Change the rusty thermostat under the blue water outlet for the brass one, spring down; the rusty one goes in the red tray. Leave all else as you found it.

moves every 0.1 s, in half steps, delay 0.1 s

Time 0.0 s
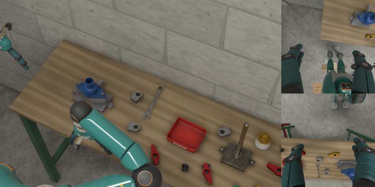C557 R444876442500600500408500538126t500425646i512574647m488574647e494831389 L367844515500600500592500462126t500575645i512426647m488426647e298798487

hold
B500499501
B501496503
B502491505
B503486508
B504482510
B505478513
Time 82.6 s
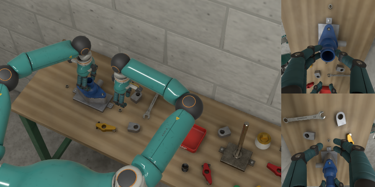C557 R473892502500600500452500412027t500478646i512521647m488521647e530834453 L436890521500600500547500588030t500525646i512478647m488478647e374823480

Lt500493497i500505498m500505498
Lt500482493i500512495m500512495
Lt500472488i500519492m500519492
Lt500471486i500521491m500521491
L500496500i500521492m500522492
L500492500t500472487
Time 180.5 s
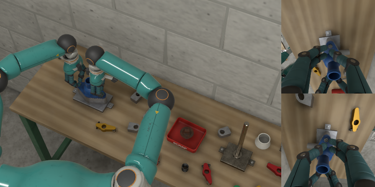C557 R448894515497600502482501402003t500489646i512510646m488509646e507843466 L424894527503600498553500585003t500510645i512490647m488491646e366826480

R508530518503388497500 L503532523496388502500
R499524507504402498500 L496526510496404502500
R498518501502480499500e502504499 L498518501500480500500
R504520500498564501500m500502501e504504498 L504520498502562499500e503510501
R507520501496606502500m500504503e506508498 L506520499504606498500e502512504
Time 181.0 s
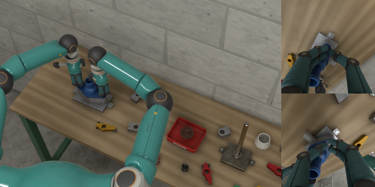C557 R449898516497600502520503402002t500489646i512510646m488506644e506844466 L425898529503600498517501599001t500510645i512493645m488491646e369828480

R508518503494616502500e507510497 L507518501504618498500i500497502e499514503
R509518501494620502500m500505504e511510495 L506518498504622498500i500497502
R508518499494620502500m500506504e511508495 L506518498503622497500i500497503
R509510496496616502500m500507504 L505514496501618497500
R507506497496600500500i500501501 L502510495501600497500
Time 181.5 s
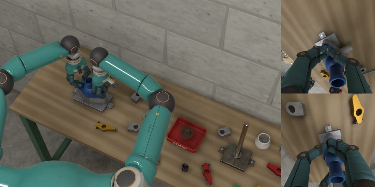C557 R451898516496600502423499436002t500489646i512508645m488507646e508845465 L426898527503600498595498530003t500510645i512489646m488491646e368830480

R504498500497522499500m500507504 L503502501499522498500i500499503
R500490504501438497500i500501502 L501496508498438501500
R496490506503396497500i500501501 L499496509498398501500i500501501
R493494505503384497500e492490501 L496498506498386501500
R493498503505382496500i500499499m500501500e493490503 L493498505496382502500i500502499
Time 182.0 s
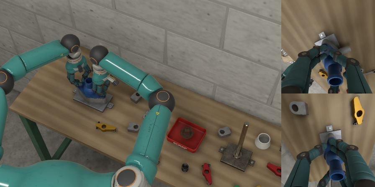C557 R450897517497600502461500408006t500489646i512510647m488513649e507844466 L426897529503600498571499571003t500510645i512489648m488491646e368829480

R494502501506384498500m500500499e494496502 L494500507496382502500
R493510499504386498500m500499499 L493510505496386502500i500501499
R494518501504404498500m500500499 L493518503497406503500
R498522501499482498500m500500499 L497522499498482501500
R505524502496564502500m500501500 L504520500502564499500
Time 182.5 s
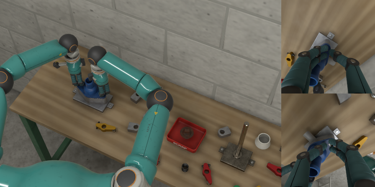C557 R449898517497600502536503407003t500489646i512509646m488509645e506845466 L425898529503600498501502600001t500510645i512493645m488491646e369828480

R508522503496606502500e508508499 L506520499504606498500
R508520503496618502500e508504499 L506518499504618498500i500497502e501512502
R507518501496620502500m500504504 L506518499503622497500e501508502
R509516501494620502500 L506518498503620497500i500497503e494512502
R508514499494618502500m500505505 L504514494501618497500i500497503
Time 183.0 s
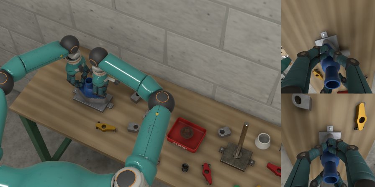C557 R451898516497600502438499421002t500489646i512509646m488507644e508845465 L426898528503600499586498550002t500510645i512491645m488491646e368829480

R508510499496600502500m500506505 L505510496501600497500
R505500502499522498500m500507505 L504502500499522498500i500497504
R501494508501440497500m500506505 L502492504498438501500i500498503
R497496508503396497500m500506504 L492482497496396502500
R493498505505384496500e491490504 L485476485496394502500i500500501
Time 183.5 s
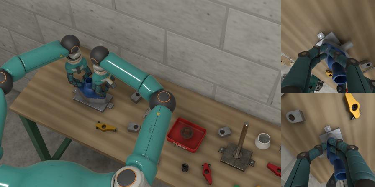C557 R451897517497600502441499419004t500489646i512509646m488511649e508845465 L426896527503600498584499554004t500510645i512488649m488491646e367828480

R490500502505382496500m500503501e489490505 L487482486498434501500i500502498
R490504502503382497500m500502500e490498502 L495494493500476500500
R492512501503386497500e492504501
R494520501504404498500m500501499
R500524500500482500500
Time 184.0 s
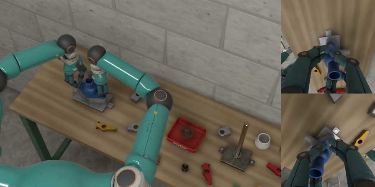C557 R449897517497600502540503408004t500489646i512509646m488510647e506844466 L424893525503600499565499576003t500510645i512490647m488491646e364825480

R507524501498564501500
R510522502496606502500m500503502
R510520502496618502500m500504503e506508499
R510520498494622502500m500505504e508504499
R509518496494622502500
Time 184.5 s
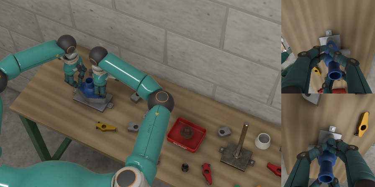C557 R450898516496600502457500410002t500489646i512509646m488507644e507845465 L424893525503600499565499576003t500510645i512490647m488491646e364825480

R507516497496618502500m500506505
R507512497496598500500m500507505
R504500500497520499500m500508504
R499490503501438497500i500501501
R484478494503396497500e492482501
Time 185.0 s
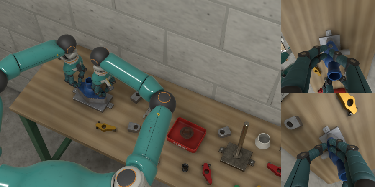C557 R451898516497600501426499433005t500489646i512509647m488512648e508846465 L424893525503600498565499576003t500510645i512490647m488491646e364825480

R475472482505394496500e489478505
R483482486504434498500m500498499e496488502
R495496493500476500500m500496498
Rm500496498
hold
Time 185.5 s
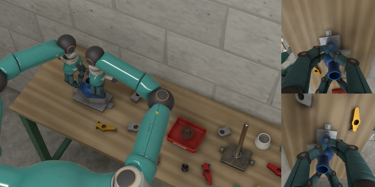C557 R448893514497600502469501405004t500489646i512510647m488511647e507843466 L424893525503600499565499576003t500510645i512490647m488491646e364825480

R501504502500492500500
R506514515502452499500
R511524526504412498500
R505528517503392497500
R498524505503402497500
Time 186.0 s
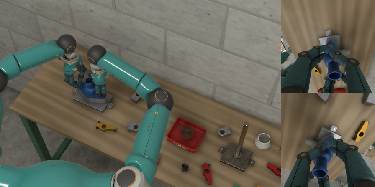C557 R449897517497600501523502403004t500489646i512510647m488510647e506845466 L424893525503600499565499576003t500510645i512490647m488491646e364825480

R500520500502480499500e502504499
R504522500498564501500m500501501e506504498
R507520501496604502500
R509520501496618502500m500503503
R508518499496620502500m500504504
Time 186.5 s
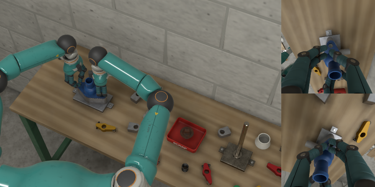C557 R450898517497600502478501403002t500489646i512510647m488507644e507846465 L424893525503600499565499576003t500510645i512490647m488491646e364825480

R508518499496620502500m500505505e509508496
R507514497494618502500e509504496
R507506495496600502500m500506504
R504498498499522498500m500506503
R500492504501438497500
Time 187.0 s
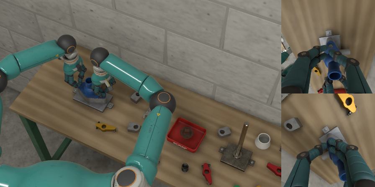C557 R452898516497600502415499447003t500489646i512509647m488509648e508846465 L424893525503600498565499576003t500510645i512490647m488491646e364825480

R493492505503396497500i500501500
R493494503504384498500
R493496503504382498500m500502500e494492502
R493502503505384496500m500502499e493492503
R492510501505386496500m500500499e496500500
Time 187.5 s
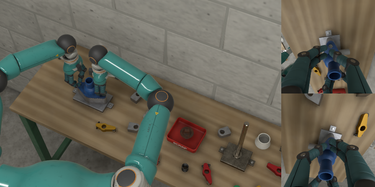C557 R450897517497600502503502400005t500489646i512510647m488512648e506845466 L424893525503600498565499576003t500510645i512490647m488491646e364825480

R493518499504404498500m500498499e494506502
R500522500500480500500
R507522501498564501500
R508522503496606502500
R509520501494618502500
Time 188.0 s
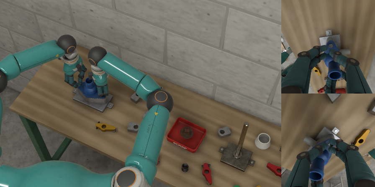C557 R450898517497600502500502400003t500489646i512510647m488507644e506846466 L424893525503600499565499576003t500510645i512490647m488491646e364825480

R508520499494622502500e509508496
R508518499496620502500m500504504e509504496
R507514497496618502500m500505505e509506496
R507506495496600502500m500505504
R503498501497522499500m500506503
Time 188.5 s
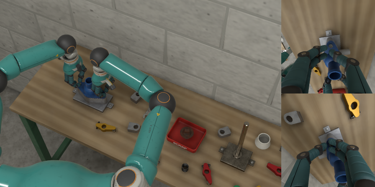C557 R451898516497600502414498450003t500489646i512509646m488508647e508846465 L424893525503600499565499576003t500510645i512490647m488491646e364825480

R500492504501438497500
R495492504503396497500
R493494505506384498500
R493498503506382498500m500501500e494492502
R494502502503384497500e494492502
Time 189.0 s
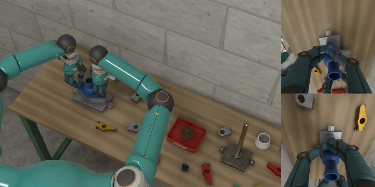C557 R450897517497600502482501402005t500489646i512510647m488512648e507845466 L424893525503600499565499576003t500510645i512490647m488491646e364825480

R492510501503386497500m500499499
R491518499504404498500m500498499
R498522501502482499500m500499499
R505522502498564501500
R507522501496606502500e506508498
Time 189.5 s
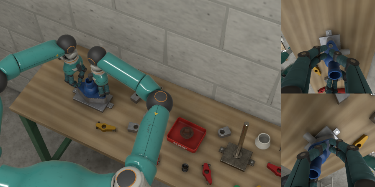C557 R449898517497600502520503402003t500489646i512510647m488508644e506846466 L424893525503600499565499576003t500510645i512490647m488491646e364825480

R509518501494616502500m500503503e507506497
R508518499494620502500m500504504e509510496
R508516499496622502500m500504505e509510496
R507510495496616502500m500507505e509508496
R506506493496598502500m500509505e507506497
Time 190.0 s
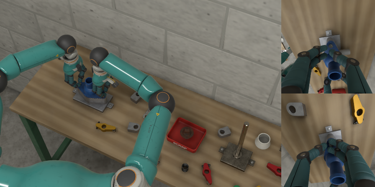C557 R451899516497600502423499436001t500489646i512509646m488505645e508846465 L424893525503600499565499576003t500510645i512490647m488491646e364825480

R502498499498522501500m500509505e502498499
R496488502501438497500m500510505
R483478492503396497500m500508503
R475472482503394497500
R482482488504434498500m500498498
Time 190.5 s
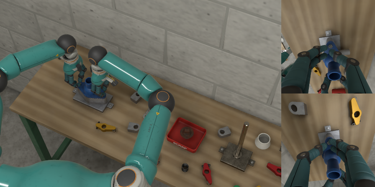C557 R448894514497600501458500409006t500489646i512510647m488515650e507845466 L424893525503600498565499576003t500510645i512490647m488491646e364825480

R494496496502476499500m500496497
Rm500496498
hold
hold
hold
R510512513500482500500 L506514515498482501500
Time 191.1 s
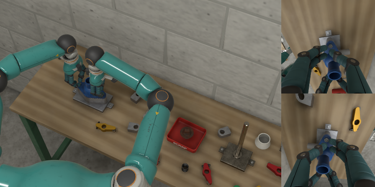C557 R448894514497600502468501405004t500489646i512510647m488510647e506844466 L424893525503600499565499576003t500510645i512490647m488491646e364825480

R518524523500468500500 L510528528498468501500
R513530516500476500500 L509532522498476501500
R505526507500494500500 L503526507500494500500
R500520500500516500500 L500520500502516499500
R501520502500534500500 L502520499502534499500
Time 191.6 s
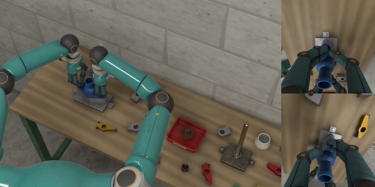C557 R450898516497600502479501402003t500489646i512510647m488508645e507847465 L425898529503600498556499583002t500510645i512492645m488491646e369829480

R503518503498542501500e503502501 L504520500500542500500
R504516505498540501500 L503516501500540500500i500498503
R502504506499526498500 L503506501499526498500i500497503
R500490504499508498500m500503503 L501492502499508498500i500497504
R488478492500486500500 L494480492500486500500
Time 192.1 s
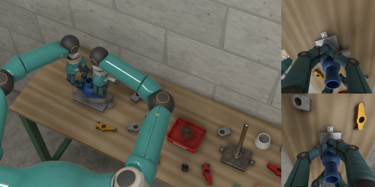C557 R451898516497600501455500411004t500489646i512510647m488510647e507846465 L426897528503600498575499566002t500510645i512491646m488491646e369830480

R479472481502472499500 L486472478500472500500i500497502e472466495
R484478483502478499500m500499500 L490478481500478500500i500500499e480472493
Rm500499499 Li500501499
hold
Li500501499
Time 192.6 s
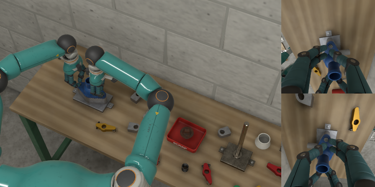C557 R448893514497600502468501405004t500489646i512510647m488510647e507844465 L424894525503600498565499576003t500510645i512490647m488491646e365825479

hold
R499500498 L499500498
hold
hold
hold
hold
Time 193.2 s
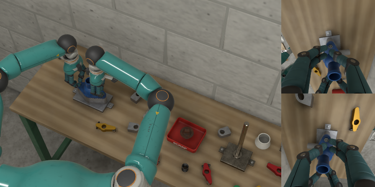C557 R448893514497600502468501405004t500489646i512510647m488510647e507844465 L424894525503600498565500576003t500510645i512491646m488491646e365825479

R507514512502452499500
R512526523503404497500
R505528517505388496500
R496522506504402498500
R498516501500478500500e500504500
